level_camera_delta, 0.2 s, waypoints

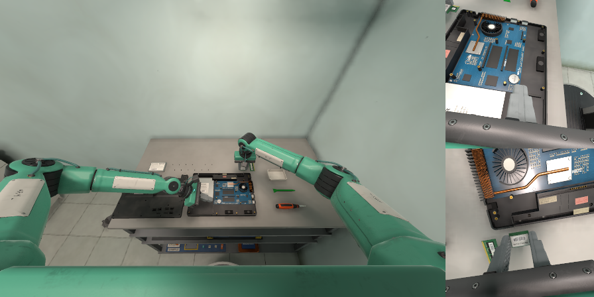R 120 704 521, 0 100 -1, -100 0 0, 29. L -62 696 324, 75 66 1, 1 0 -100, 0. Base. Head 0 46. Camera 760, 0 72 69, 100 0 0

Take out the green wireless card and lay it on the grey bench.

R503541529501501500496 L495502502500500500500 B500500500 E503500
